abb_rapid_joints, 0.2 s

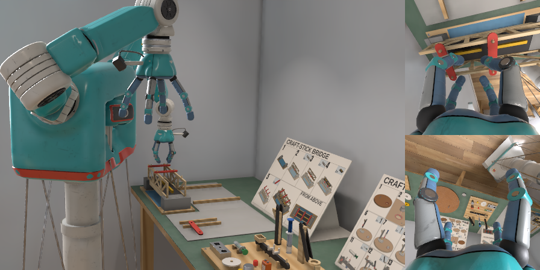R joints 67 92 -27 121 -61 113 145, 309 -371 480, 0 0 -100, 0 100 0, 126, tips 0 -73 123, 72 0 123, 0 72 123, -72 0 123. L joints 1 125 -68 123 -78 21 -27, 129 583 154, -2 0 -100, 88 -47 -2, 42, tips 0 28 123, 28 0 123, 0 -28 123, -28 0 123. Torso joints 568. Base. Camera 541 -1416 633, -12 98 -18, 99 13 2
T_ROB_R: MoveAbsJ [66.6,91.6,-27.5,120.6,-60.9,113.5,144.7], vmax, fine, tool0;
T_ROB_R: g_MoveTo 126.1;
T_ROB_R: Set_thumb [0.0,-72.6,123.2];
T_ROB_R: Set_index [72.4,0.0,123.3];
T_ROB_R: Set_middle [0.0,72.4,123.3];
T_ROB_R: Set_ring [-72.4,0.0,123.3];
T_ROB_L: MoveAbsJ [0.8,124.7,-67.6,122.7,-78.1,20.5,-27.3], vmax, fine, tool0;
T_ROB_L: g_MoveTo 42.4;
T_ROB_L: Set_thumb [0.0,27.5,123.2];
T_ROB_L: Set_index [27.9,0.0,122.9];
T_ROB_L: Set_middle [0.0,-28.3,123.4];
T_ROB_L: Set_ring [-27.8,0.0,123.0];
Set_torso [567.5];
Set_base [0.0,0.0,0.0];

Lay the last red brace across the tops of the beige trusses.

T_ROB_R: MoveAbsJ [66.6,91.6,-27.5,120.6,-60.8,113.5,144.8], vmax, fine, tool0;
T_ROB_L: MoveAbsJ [-0.9,122.4,-57.5,129.9,-96.1,28.1,-12.3], vmax, fine, tool0;
T_ROB_L: g_MoveTo 42.7;
T_ROB_L: Set_thumb [0.0,27.3,123.1];
T_ROB_L: Set_index [27.8,0.0,122.8];
T_ROB_L: Set_middle [0.0,-28.5,122.9];
T_ROB_L: Set_ring [-27.8,0.0,123.5];
Set_base [0.0,0.1,0.0];
